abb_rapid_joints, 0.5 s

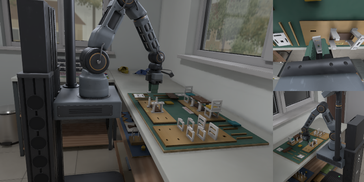R joints -17 19 129 -1 34 7, 388 95 101, -2 -2 -100, 18 -98 2, 20. Torso joints 465. Base. Camera 49 -905 372, 23 94 -26, 97 -22 6
MoveAbsJ [-16.6,18.8,128.8,-1.5,34.0,7.3], vmax, fine, tool0;
g_MoveTo 19.7;
Set_torso [464.9];
Set_base [0.0,0.0,0.0];

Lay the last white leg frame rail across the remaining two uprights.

MoveAbsJ [-6.6,15.8,133.9,0.4,30.9,5.8], vmax, fine, tool0;
g_MoveTo 0.0;
Set_base [0.1,0.0,0.0];
